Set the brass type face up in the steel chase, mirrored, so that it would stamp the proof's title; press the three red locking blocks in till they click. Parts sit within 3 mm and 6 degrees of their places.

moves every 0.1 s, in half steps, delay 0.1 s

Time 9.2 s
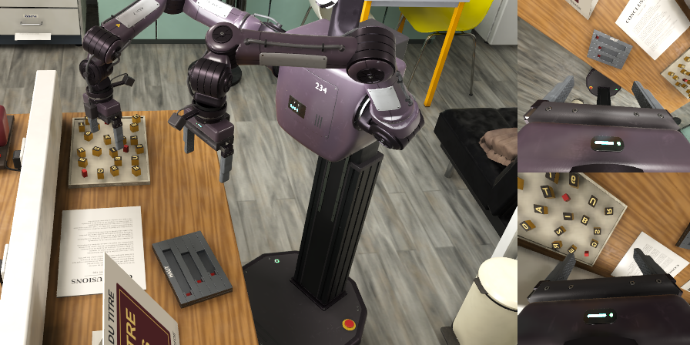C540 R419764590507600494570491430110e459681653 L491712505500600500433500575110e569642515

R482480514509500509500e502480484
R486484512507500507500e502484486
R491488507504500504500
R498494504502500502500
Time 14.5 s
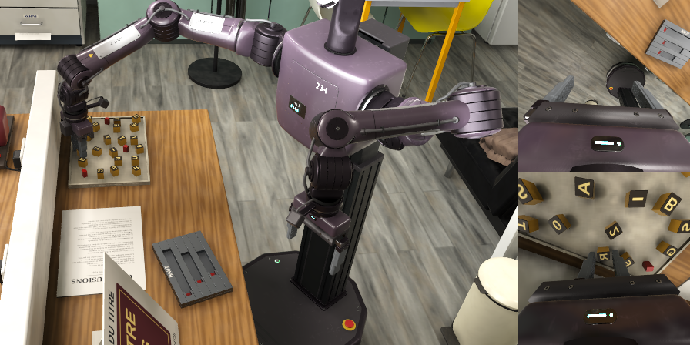C540 R394797612500600500565500424030e455699646 L548728461500600500433500575110e618653490

hold
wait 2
R504496500
R504488500
R502478500
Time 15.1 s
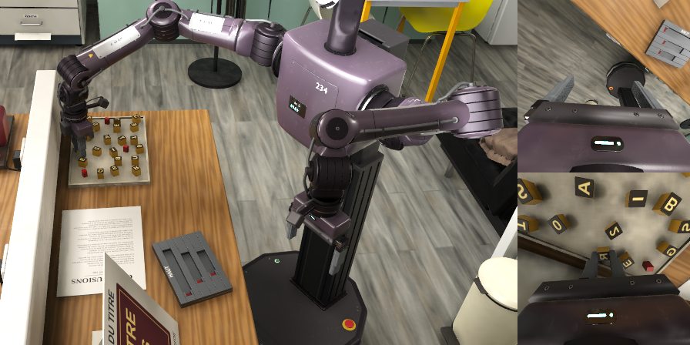C540 R395797612500600500565500424021e455699647 L548728461500600500433500575110e618653490

R502468500
R506462499500498500500
R513462489500494500500
R523468475500490500500
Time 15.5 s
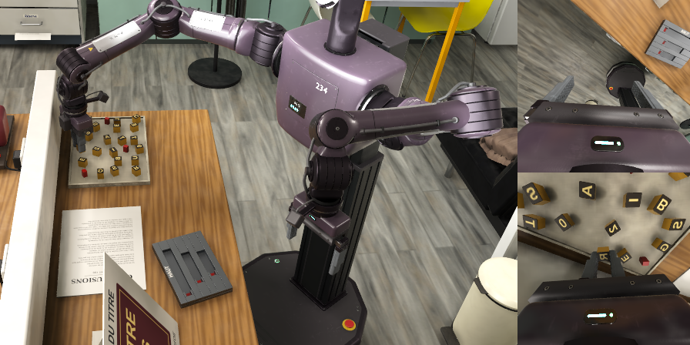C540 R395790611500600500566500424021e455696649 L548728461500600500433500575110e618653490

R542480451500480500500
R561490429502472500500
R575496410500464500500e495490475
R582498399500460500500e494486467
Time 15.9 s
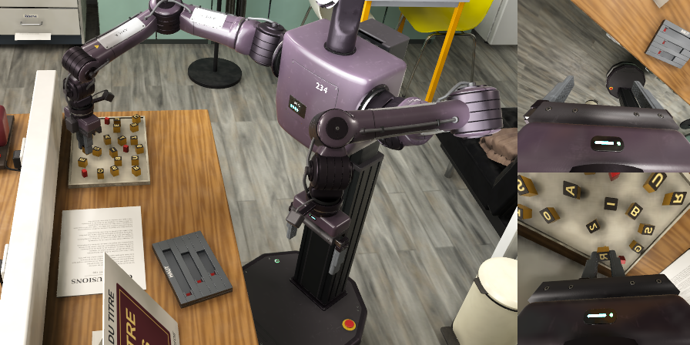C540 R405787599500600500578500437021e455694648 L548728461500600500433500575110e618654490

R587498397500458500500e491492455
R587498397500458500500e490496444
R587498397498458498500e492496435
R584498399498458498500e495494425
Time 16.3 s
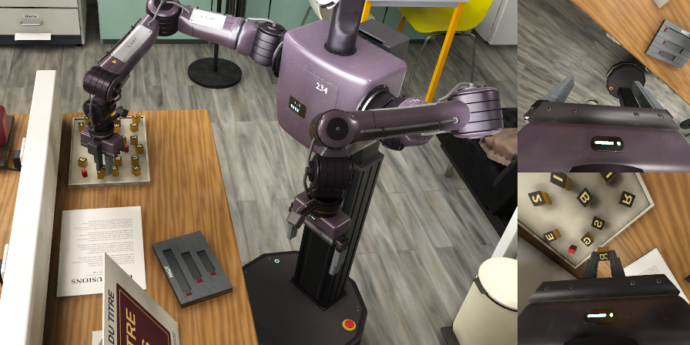C540 R423787576500600500594501465021e454692637 L549728461500600500433500575110e618653490

R584498399500460500500e499492421
R585496397500460500500e503496410
R585496397500458500500e509494404
R584498399498458500500
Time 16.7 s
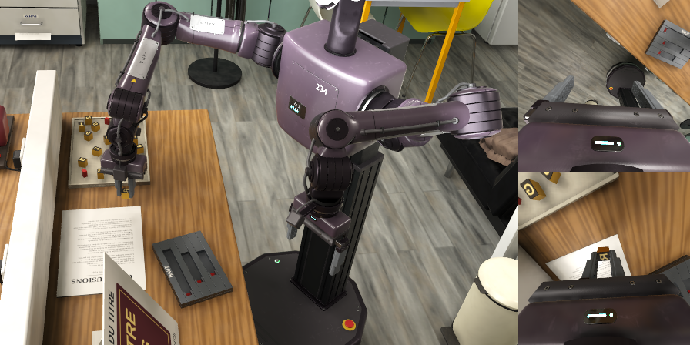C540 R442787553500600501600500496021e454691618 L549728461500600500433500575110e618653490

R584498399498458500500
R584498401498458500500
R580498407500462500500
R571498414500466500500e545498409
